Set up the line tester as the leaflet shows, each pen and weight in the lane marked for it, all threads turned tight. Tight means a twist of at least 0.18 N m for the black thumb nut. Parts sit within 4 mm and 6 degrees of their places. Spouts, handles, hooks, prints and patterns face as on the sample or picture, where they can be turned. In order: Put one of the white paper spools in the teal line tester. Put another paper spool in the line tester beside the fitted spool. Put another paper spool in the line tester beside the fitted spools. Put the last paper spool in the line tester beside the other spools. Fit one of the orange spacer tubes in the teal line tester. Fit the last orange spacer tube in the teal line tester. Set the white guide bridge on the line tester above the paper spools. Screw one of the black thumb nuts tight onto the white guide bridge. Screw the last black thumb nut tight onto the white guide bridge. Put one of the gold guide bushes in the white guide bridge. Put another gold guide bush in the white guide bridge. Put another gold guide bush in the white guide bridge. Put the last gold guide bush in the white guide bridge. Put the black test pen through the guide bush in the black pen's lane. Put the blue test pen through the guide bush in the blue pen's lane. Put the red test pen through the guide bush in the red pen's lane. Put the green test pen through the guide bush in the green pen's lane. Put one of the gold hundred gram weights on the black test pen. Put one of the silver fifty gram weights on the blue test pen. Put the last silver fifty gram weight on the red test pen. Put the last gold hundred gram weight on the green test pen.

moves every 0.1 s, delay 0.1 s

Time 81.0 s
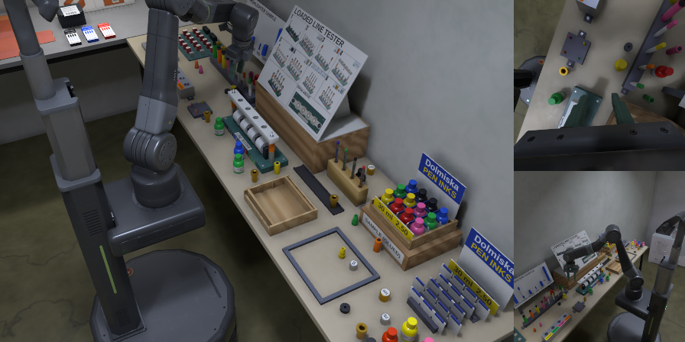C540 R477729654482598511556501583041e438626582

R484510551498479493500
R485517550498480492500
R487527545498481492500
R489537539499482493500
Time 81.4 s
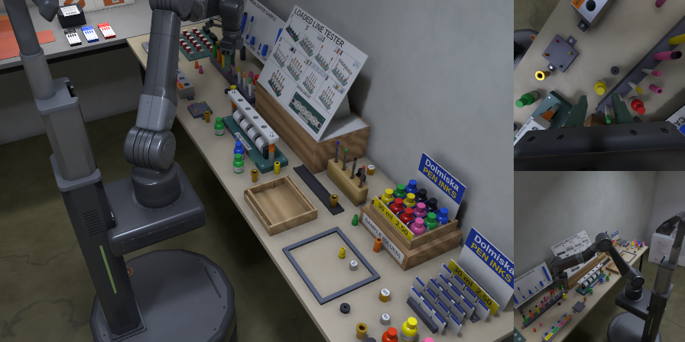C540 R470735679493600501525501597041e436636601

R493543528500486495500
R495545517501491496500
R498537507501495498500
R499525502
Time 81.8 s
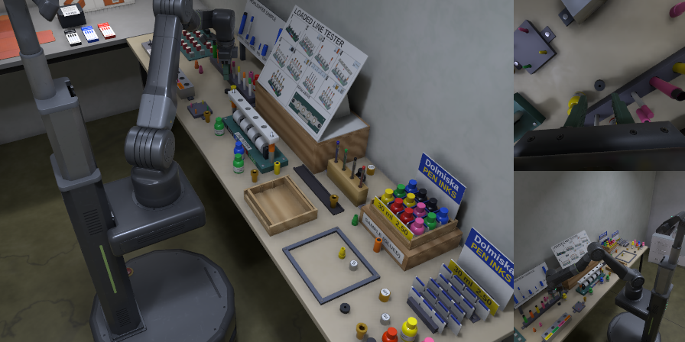C540 R467754690500600499506501600041e434648616

R500512500
hold
R500500498
R500499498
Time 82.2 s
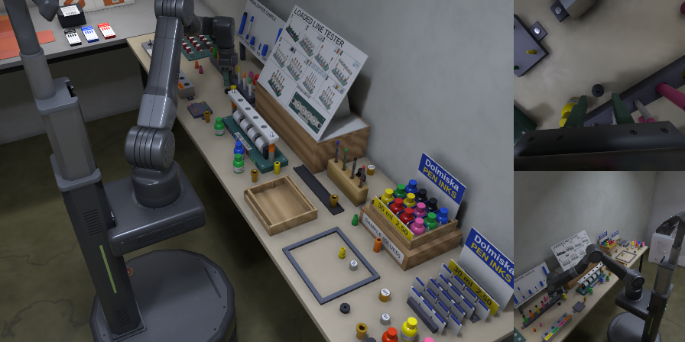C540 R467759691500600500506500600041e435651619

R500499499500500500496
R500504499
R500511498501500500500
R500517498
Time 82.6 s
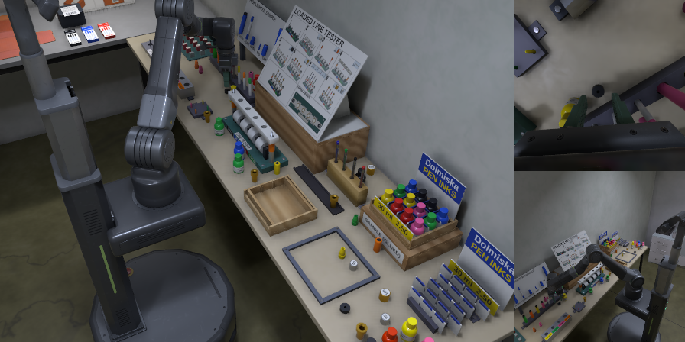C540 R467760691500600500506500600041e435651619

R499520497
R499518498
R500513498
R500506499
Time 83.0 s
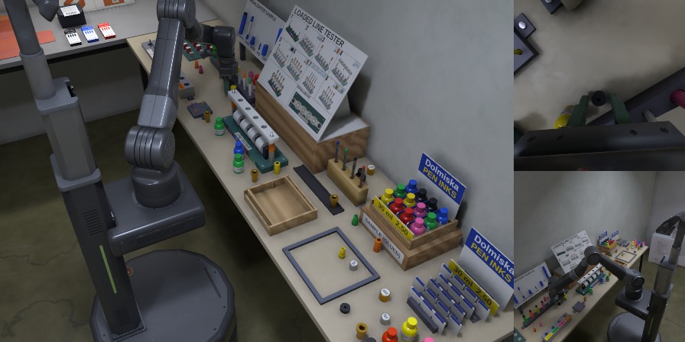C540 R467768690500600500506500600037e436654622

R500502499
hold
hold
R499499499500500500480
hold
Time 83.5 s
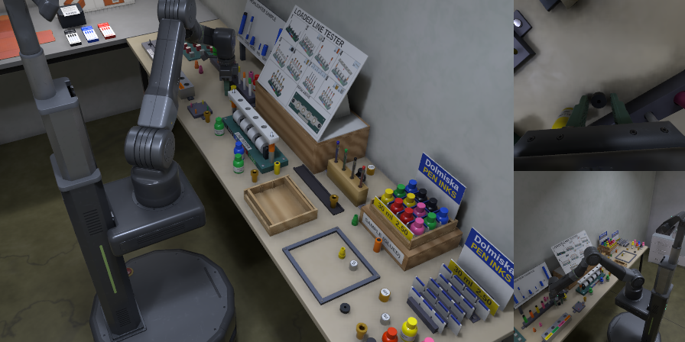C540 R467770690500600500506500600037e436655622

hold
hold
R500498498
R500493498
R500485499
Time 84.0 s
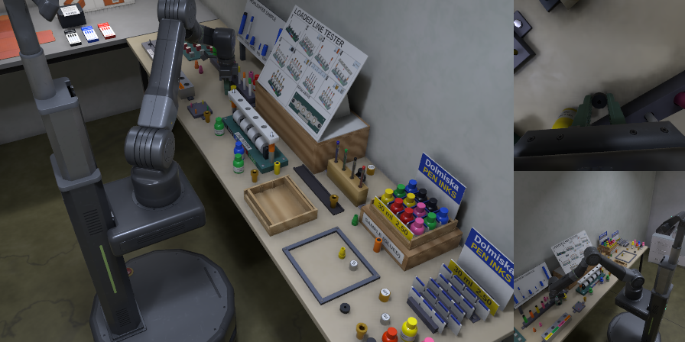C540 R467769690500600500506500600025e436655622

R500471497
R501459494500498500500
R502451487500492500500
R503449480500485500500
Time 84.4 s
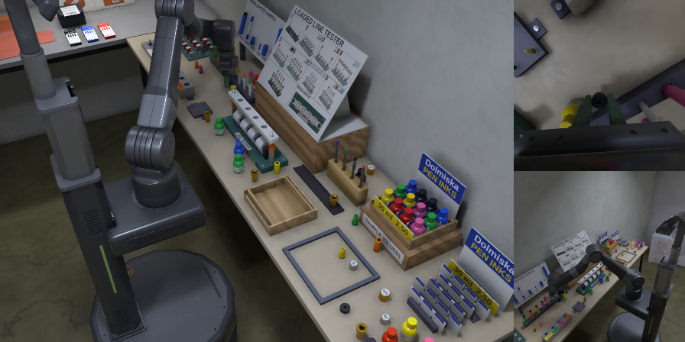C540 R467761690500600500505500600025e435650617

R505452471500480500500
R506458462500477500500
R507468454499476500500
R508477449499476500500
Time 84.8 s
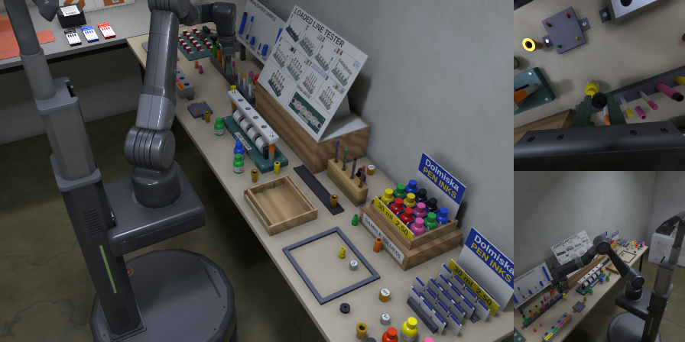C540 R469739678500600501477499597025e434637603

R509484446499476500500
R509488444500477500500
R509492447500481499500
R509496451499486499500
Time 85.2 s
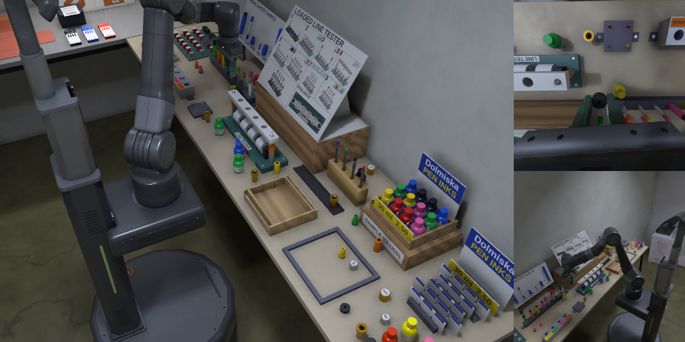C540 R473731655500600500445499583025e433627585

R506501464499492500500
R504505477
R502505489500499500500
hold
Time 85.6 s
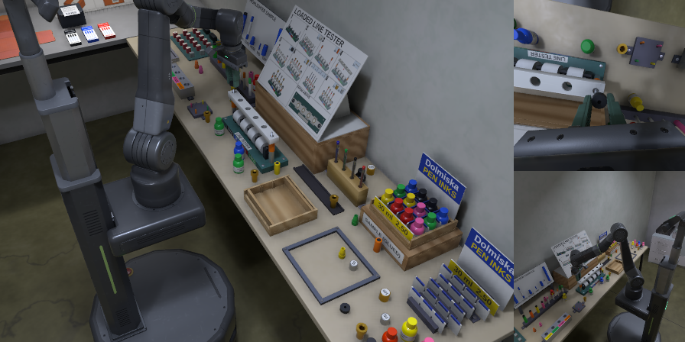C540 R476731640500600500434500575025e432623575

hold
R500499499
hold
R500500499
R499502499
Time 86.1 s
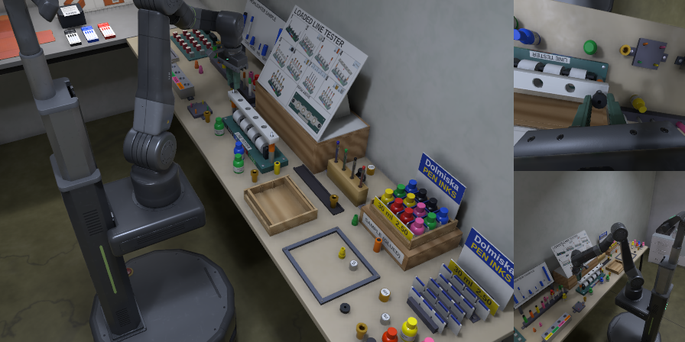C540 R476732639500600500433500575025e432622574

R499504499
R500505499
R500504499
R500504499
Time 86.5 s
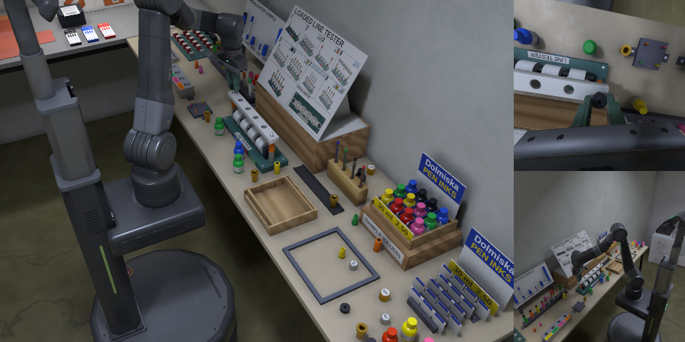C540 R476734639500600500433500575025e432623575

R500504499
R500504499
R500503499
R500502499
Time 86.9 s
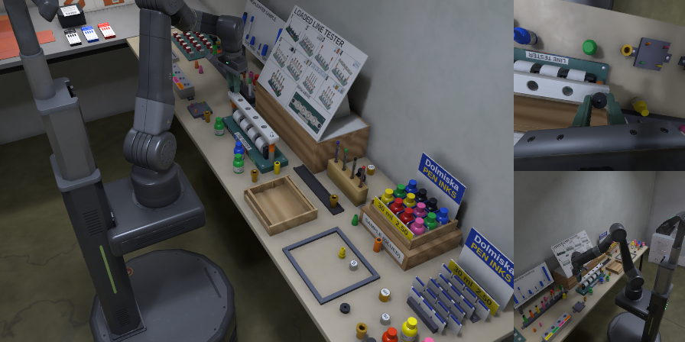C540 R476736639500600500433500575025e433623576

hold
hold
R500500499500522500500
R500500499500545500500
R500500499500554500500
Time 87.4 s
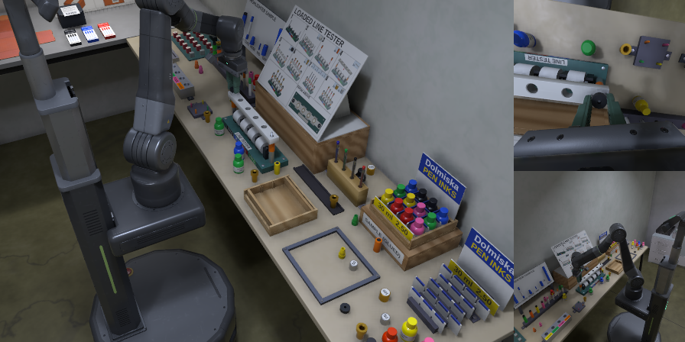C540 R476736638500600500443500582025e433623577

R500500499500554500500
R500500499500554500500
R500500500500554500500
R500500500500554500500
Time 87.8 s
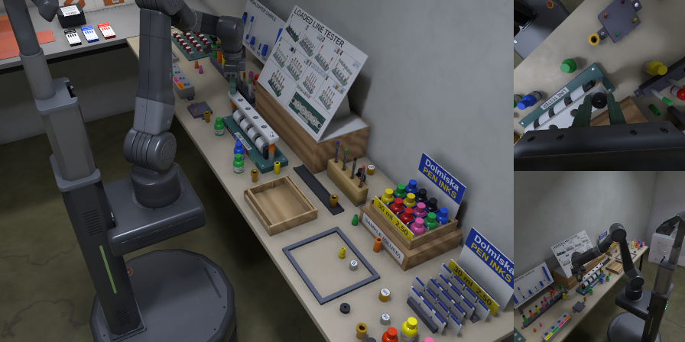C540 R476736638500600500519500598025e433623576

R500500500500554500500
R500500500500554500500
R500500500500554500500
R500500500500554500500
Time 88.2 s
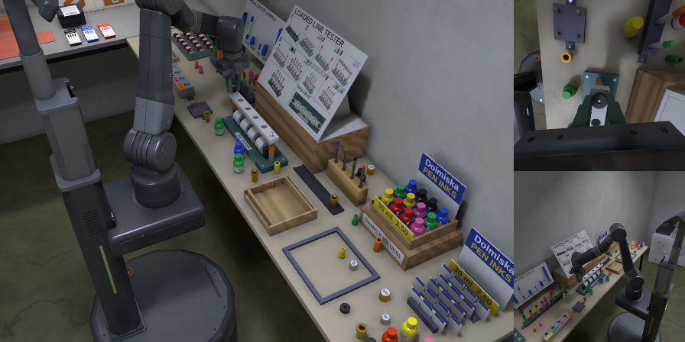C540 R476736638500600500578500563025e433623576

R500500500500554500500
R500500500500554500500
R500500500500554500500
R500500500500554500500
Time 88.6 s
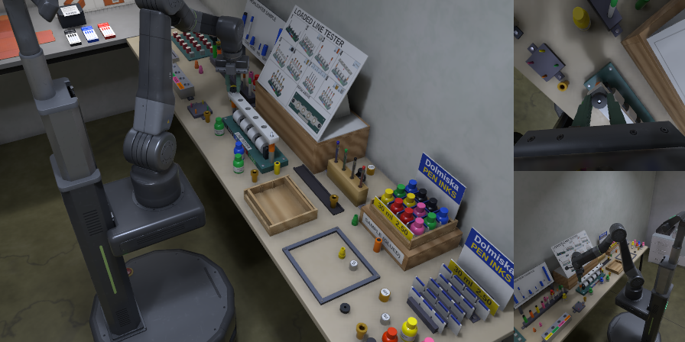C540 R476736638500600500597500478025e433623576

R501500500500554500500
R501500500500554500500
R501500500500554500500
R501500500500554500500
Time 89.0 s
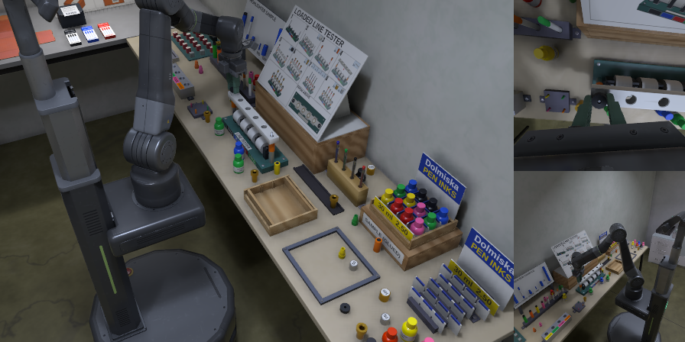C540 R476736638500600500552500414025e433623577

R501500500500555500500
R501500500500555500500
R501500500500554500500
R501500500500554500500
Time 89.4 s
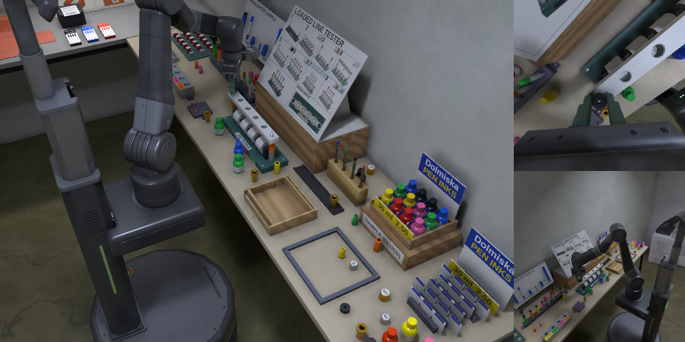C540 R476736638500600500474500403025e433623577

R501500499500554500500
R501500499500554500500
R501500499500554500500
R500500499500554500500
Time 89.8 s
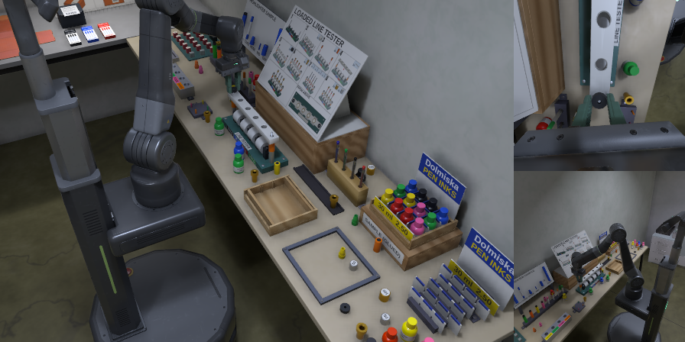C540 R476736638500600500413500451025e433623577

R500500499500551500500
R500500499500532500500
hold
R500500499500502500500
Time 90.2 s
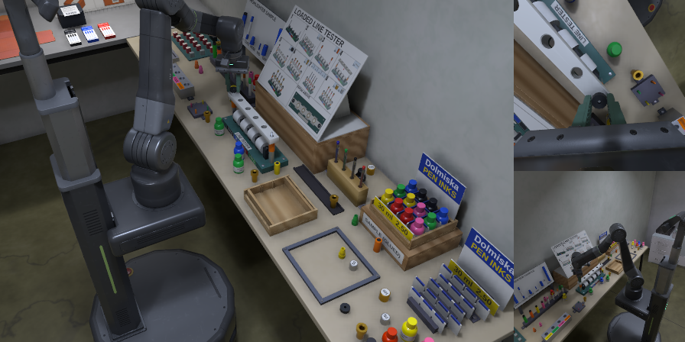C540 R476736638500600500401500516025e433623577

hold
hold
R500500499500500500510
R500500499500500500509
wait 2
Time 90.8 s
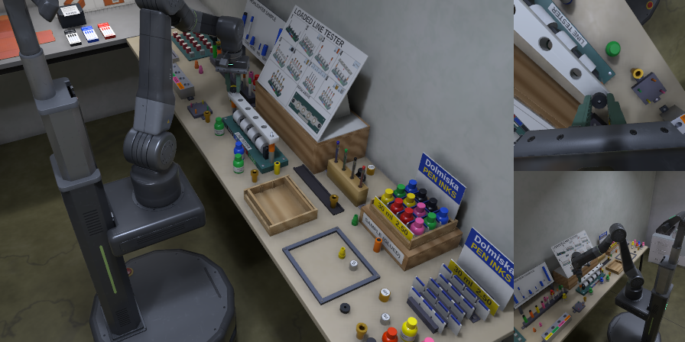C540 R476736638500600500402500518025e433623577

hold
hold
R500499499500496500500
R500499499500477500500
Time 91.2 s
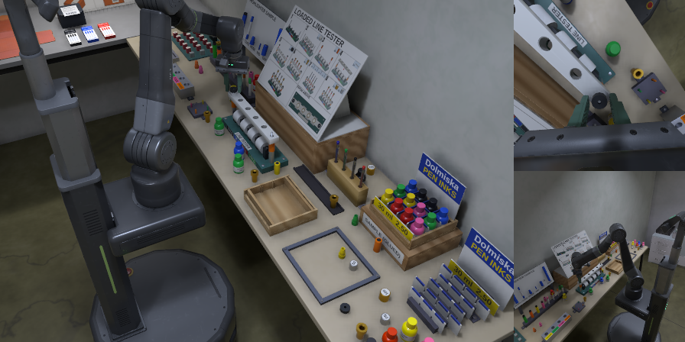C540 R476736638500600500402500518034e433623577

R500500499500457500500
R500500499500447500500
R500499499500445500500
R500499499500444500500
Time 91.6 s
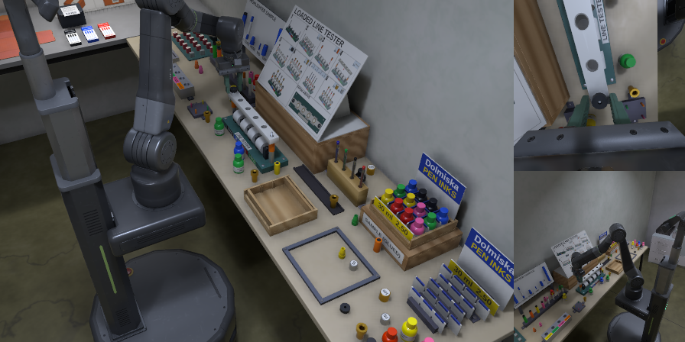C540 R476736638500600500410500457034e433623577

R500499499500444500500
R500500499500445501500
R500500499500445501500
R500499499500445500500
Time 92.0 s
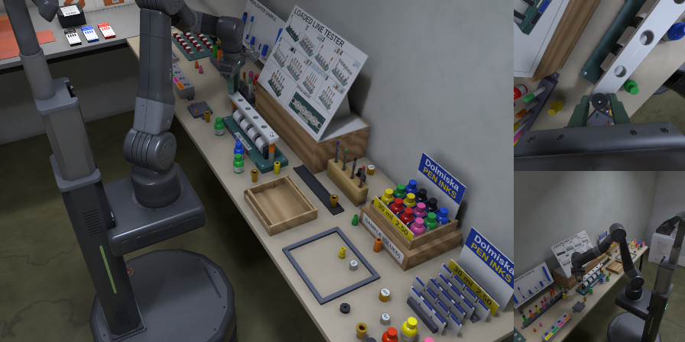C540 R476736638500600500471500404034e433623577

R499499499500445500500
R499499499500445500500
R500500499500445500500
R500500499500445500500
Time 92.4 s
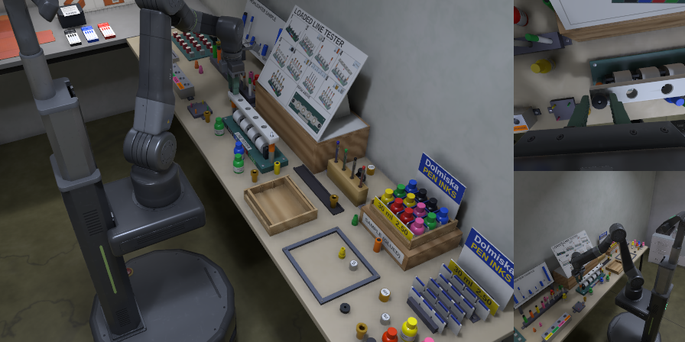C540 R476736638500600500550500413034e433623577

R500499499500445500500
R500499499500444500500
R500499499500444500500
R500500499500445500500
